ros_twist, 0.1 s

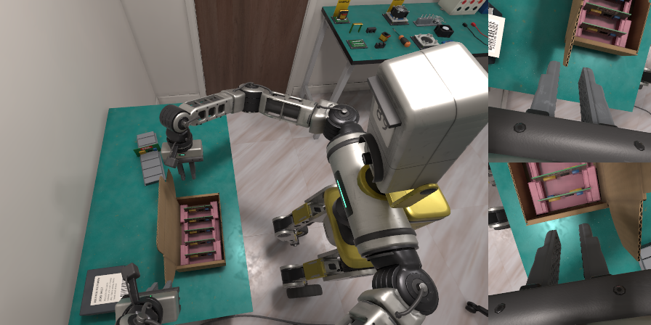R 518 -151 208, -1 29 -96, 100 4 0, 21. L 569 164 240, 1 -42 -91, -100 -4 0, 22. Base. Camera 403 219 894, -8 -51 -86, -99 10 4

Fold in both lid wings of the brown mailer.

right_twist: {linear: {x: 0.158, y: -0.113, z: 0.094}, angular: {x: 0.40, y: 0.02, z: 0.00}}
right_gripper: {position: 0.021}
left_twist: {linear: {x: 0.000, y: 0.000, z: 0.000}, angular: {x: 0.00, y: 0.00, z: 0.00}}
left_gripper: {position: 0.022}
cmd_vel: {linear: {x: 0.000, y: 0.000}, angular: {z: 0.00}}
